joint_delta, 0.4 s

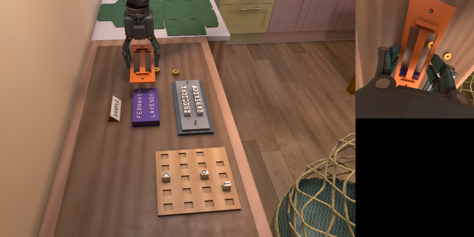R joints 111 27 58 84 -68 -72 -57, 858 -114 83, 1 -1 -100, -97 -25 -1, 73. Torso joints 527. Camera 631 606 555, 11 -71 -70, -99 -16 1

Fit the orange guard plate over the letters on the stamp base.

R532500499628488532616491 T499
